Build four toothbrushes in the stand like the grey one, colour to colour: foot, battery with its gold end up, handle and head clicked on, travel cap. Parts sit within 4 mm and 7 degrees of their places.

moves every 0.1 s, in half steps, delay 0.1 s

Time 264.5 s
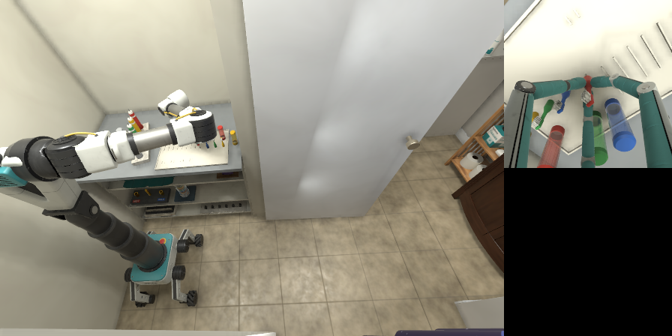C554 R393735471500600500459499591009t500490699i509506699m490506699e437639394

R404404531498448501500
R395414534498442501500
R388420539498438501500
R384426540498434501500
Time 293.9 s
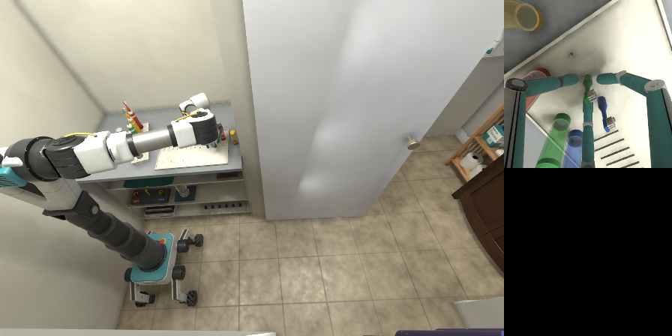C554 R419746471500600501413500450029t500479700i518511699m482510699e440637388

Rt500506500i496497500m504498500
Rt500506500i496497500m504498500
Rt500506500m504498500
Rt500506500i496498500m504498500
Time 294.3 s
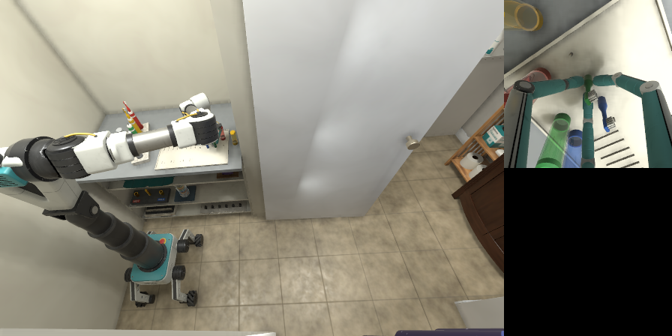C554 R419746471500600501413500450013t500488700i512507699m489506699e440637388

Rt500500499i496498500m504498500
Ri501500500m501500500
Rt500509497i493495497m508496497
Rt500516495i485491493m515491493
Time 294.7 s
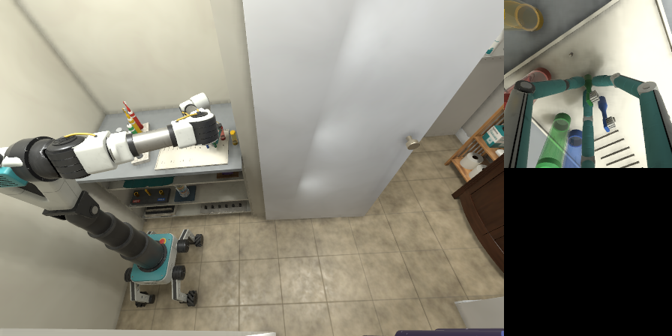C554 R419746471500600501413500450010t500489699i511506700m490506700e440637388

Rt500519493i478488490m521488490
hold
hold
Rt500516494
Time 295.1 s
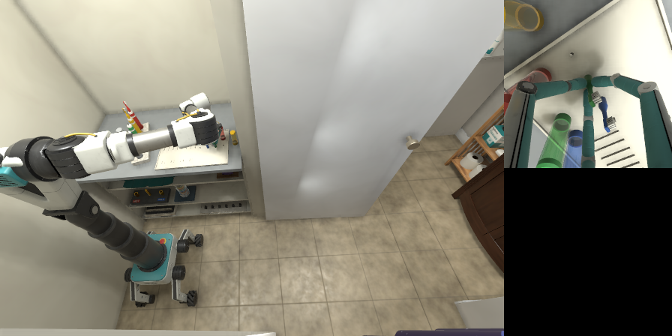C554 R419746471500600501413500450008t500492699i510506699m491506699e440637388

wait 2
R497466497499496498500
R493434499499492498500
R475398502500482500500
R453382503500470500500
